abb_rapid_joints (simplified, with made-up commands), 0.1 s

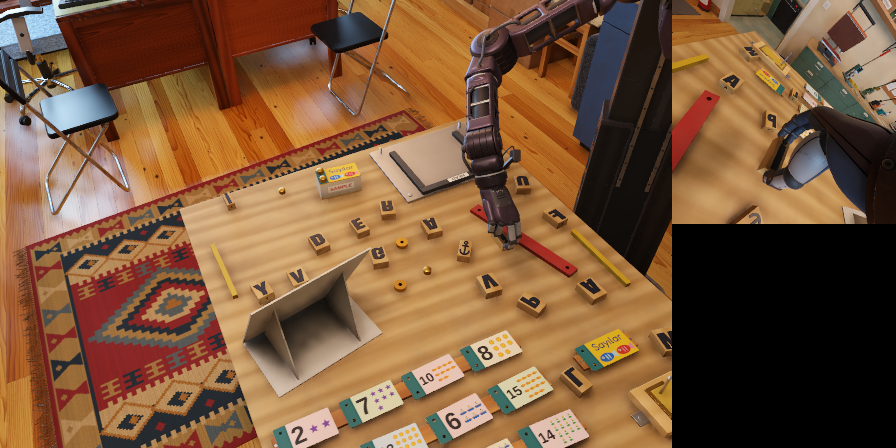R joints 35 57 -48 79 87 -45 -38, 510 -303 113, 1 0 -100, 76 65 0, 46, tips 13 9 104, 20 67 105, 5 67 105, -8 37 47, -18 35 43. Torso joints 852. Base. Camera 1416 -252 1005, -65 -31 -70, -37 92 -7
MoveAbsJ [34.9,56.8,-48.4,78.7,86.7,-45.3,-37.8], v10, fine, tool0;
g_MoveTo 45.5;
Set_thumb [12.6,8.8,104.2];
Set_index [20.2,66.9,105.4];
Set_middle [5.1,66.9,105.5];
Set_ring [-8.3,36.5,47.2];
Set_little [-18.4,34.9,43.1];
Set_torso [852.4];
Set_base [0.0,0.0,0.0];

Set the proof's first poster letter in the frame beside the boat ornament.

MoveAbsJ [25.8,62.8,-47.1,85.9,88.6,-39.0,-38.0], v400, fine, tool0;
g_MoveTo 30.3;
Set_thumb [13.3,20.9,103.2];
Set_index [19.1,60.0,105.1];
Set_middle [4.9,60.6,104.3];
Set_ring [-8.4,36.7,47.1];
Set_little [-18.2,35.0,43.1];
Set_base [-0.2,-0.1,0.0];
